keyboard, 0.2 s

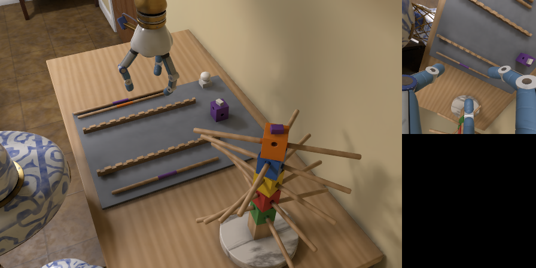R -112 537 748, -7 100 1, 93 6 35, 78, tips 0 -53 147, 38 21 145, -39 22 146. Base. Camera 807, 0 68 73, 100 0 0

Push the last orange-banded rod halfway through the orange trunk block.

> a18 f27 w37 i1 e14 j1 x19 thumb 0 5 0 index -7 -4 -8 middle 7 -4 -9
